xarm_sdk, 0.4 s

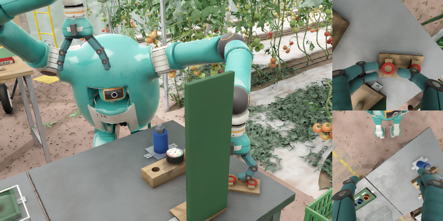R 372 -16 291, 0 0 -100, 0 100 0, 126, tips 0 -75 146, 12 74 147, -12 74 147. L 604 410 21, 0 1 -100, 27 96 1, 37, tips 0 28 129, 12 -26 130, -12 -26 130. Base. Camera 1272 258 542, -91 -2 -42, -1 100 -4
right.set_servo_cartesian([371.7, -15.6, 290.6, 180.0, 0.0, 179.9])
right.set_gripper_position(850)
right.move_thumb(0.0, -74.9, 145.6)
right.move_index(11.5, 73.6, 146.7)
right.move_middle(-11.5, 73.6, 146.7)
left.set_servo_cartesian([604.2, 410.1, 20.8, 179.7, -0.3, 164.2])
left.set_gripper_position(246)
left.move_thumb(0.0, 27.5, 129.3)
left.move_index(11.5, -25.8, 130.3)
left.move_middle(-11.5, -26.4, 130.3)
base.move(0.0, 0.0, 0.0)

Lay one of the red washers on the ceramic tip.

right.set_servo_cartesian([371.6, -15.5, 290.7, 180.0, 0.0, 179.9])
left.set_servo_cartesian([604.4, 410.1, 16.5, 179.7, -0.2, 164.0])
left.set_gripper_position(205)
left.move_thumb(0.0, 22.5, 129.3)
left.move_index(11.5, -20.8, 130.3)
left.move_middle(-11.5, -21.4, 130.3)
base.move(0.0, -0.1, 0.0)
